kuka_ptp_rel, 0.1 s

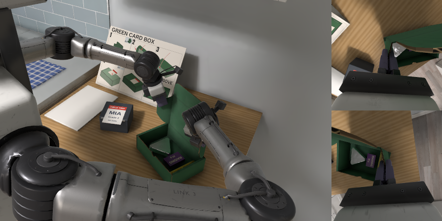R joints 77 49 -90 112 55 -66 57, 554 -199 184, 47 12 -87, 23 -97 -1, 2. L joints 79 24 -88 90 68 -70 35, 599 39 184, 29 -20 -93, -55 -83 1, 2. Torso joints 436. Base. Camera -54 -564 838, 59 52 -62, 70 -71 7

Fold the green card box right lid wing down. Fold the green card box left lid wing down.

R: PTP_REL {A1 -0.34, A2 -1.91, A3 0.41, A4 -0.12, A5 -1.57, A6 -4.34, A7 6.70}
R: GRIP(0.4)
L: PTP_REL {A1 -0.10, A2 -1.15, A3 0.04, A4 0.03, A5 -1.90, A6 -2.30, A7 7.11}
L: GRIP(0.0)
